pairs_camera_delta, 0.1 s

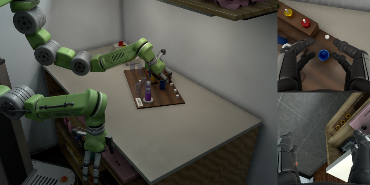R -137 250 988, 1 86 51, 28 -49 83, 126, tips 18 -74 147, 18 74 147, -18 74 147, -18 -74 147. L 132 -80 1476, 46 48 75, 66 38 -65, 39, tips 18 28 147, 18 -28 147, -18 -28 146, -18 27 147. Base. Camera 1556, -1 -86 -51

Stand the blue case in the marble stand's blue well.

R: position x=+0 y=+0 z=+0 | L: position x=+0 y=+13 z=+8 rotation rx=+0.0 ry=+0.1 rz=-0.1 grip=+1 thumb thumb_x=+0 thumb_y=+0 thumb_z=+0 index index_x=+0 index_y=-1 index_z=+0 middle middle_x=+0 middle_y=+0 middle_z=+0 ring ring_x=+0 ring_y=-1 ring_z=+0 | base forward=+0 left=+0 turn_left=+0.0
